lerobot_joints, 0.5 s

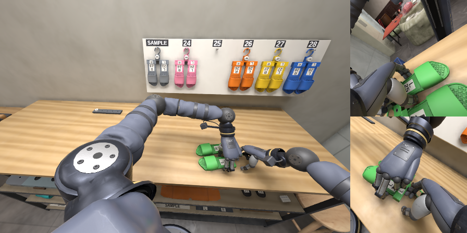R joints 82 20 -99 84 100 -40 -1, 518 68 18, -24 13 -96, 46 89 0, 29, tips 15 24 124, 24 68 126, 6 69 126, -10 40 66, -21 39 60. L joints 75 42 -86 92 115 -74 -84, 466 124 17, 4 -3 -100, 59 81 0, 54, tips 16 -11 125, 24 -80 126, 6 -79 126, -10 -43 56, -22 -42 50. Torso joints 665. Base. Head 48 40. Camera 107 63 536, 51 57 -64, 74 -67 0
{"right_j1.pos": 82.0, "right_j2.pos": 20.5, "right_j3.pos": -98.6, "right_j4.pos": 84.3, "right_j5.pos": 100.3, "right_j6.pos": -40.5, "right_j7.pos": -1.3, "right_grip.pos": 31, "right_thumb_x.pos": 15.1, "right_thumb_y.pos": 24.1, "right_thumb_z.pos": 124.2, "right_index_x.pos": 23.8, "right_index_y.pos": 68.5, "right_index_z.pos": 125.5, "right_middle_x.pos": 5.8, "right_middle_y.pos": 68.8, "right_middle_z.pos": 125.5, "right_ring_x.pos": -9.7, "right_ring_y.pos": 40.0, "right_ring_z.pos": 66.3, "right_little_x.pos": -21.3, "right_little_y.pos": 38.8, "right_little_z.pos": 59.6, "left_j1.pos": 75.1, "left_j2.pos": 41.9, "left_j3.pos": -86.5, "left_j4.pos": 92.2, "left_j5.pos": 115.1, "left_j6.pos": -74.0, "left_j7.pos": -83.6, "left_grip.pos": 56, "left_thumb_x.pos": 15.7, "left_thumb_y.pos": -10.5, "left_thumb_z.pos": 125.0, "left_index_x.pos": 24.1, "left_index_y.pos": -79.8, "left_index_z.pos": 126.1, "left_middle_x.pos": 6.2, "left_middle_y.pos": -78.9, "left_middle_z.pos": 126.3, "left_ring_x.pos": -10.4, "left_ring_y.pos": -43.0, "left_ring_z.pos": 55.7, "left_little_x.pos": -22.1, "left_little_y.pos": -42.0, "left_little_z.pos": 50.5, "t1.pos": 664.6, "forward.pos": 0.0, "left.pos": 0.0, "turn_left.pos": 0.0, "pan.pos": 48.0, "tilt.pos": 39.9}

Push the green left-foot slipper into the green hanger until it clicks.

{"right_j1.pos": 81.8, "right_j2.pos": 20.3, "right_j3.pos": -98.7, "right_j4.pos": 84.1, "right_j5.pos": 100.3, "right_j6.pos": -40.5, "right_j7.pos": -1.4, "right_grip.pos": 32, "right_thumb_x.pos": 15.2, "right_thumb_y.pos": 24.0, "right_thumb_z.pos": 124.2, "right_index_x.pos": 24.1, "right_index_y.pos": 69.2, "right_index_z.pos": 125.9, "right_middle_x.pos": 6.5, "right_middle_y.pos": 70.4, "right_middle_z.pos": 125.1, "right_ring_x.pos": -9.7, "right_ring_y.pos": 40.1, "right_ring_z.pos": 66.4, "right_little_x.pos": -21.5, "right_little_y.pos": 38.8, "right_little_z.pos": 58.8, "left_j1.pos": 79.4, "left_j2.pos": 44.4, "left_j3.pos": -85.5, "left_j4.pos": 95.5, "left_j5.pos": 118.0, "left_j6.pos": -76.9, "left_j7.pos": -80.9, "left_grip.pos": 60, "left_thumb_x.pos": 14.6, "left_thumb_y.pos": -10.3, "left_thumb_z.pos": 124.0, "left_index_x.pos": 24.2, "left_index_y.pos": -83.1, "left_index_z.pos": 125.1, "left_middle_x.pos": 6.2, "left_middle_y.pos": -83.7, "left_middle_z.pos": 125.3, "left_ring_x.pos": -10.4, "left_ring_y.pos": -40.4, "left_ring_z.pos": 63.6, "left_little_x.pos": -20.9, "left_little_y.pos": -39.4, "left_little_z.pos": 56.3, "t1.pos": 665.7, "forward.pos": 0.0, "left.pos": 0.0, "turn_left.pos": 0.0, "pan.pos": 47.9, "tilt.pos": 39.9}
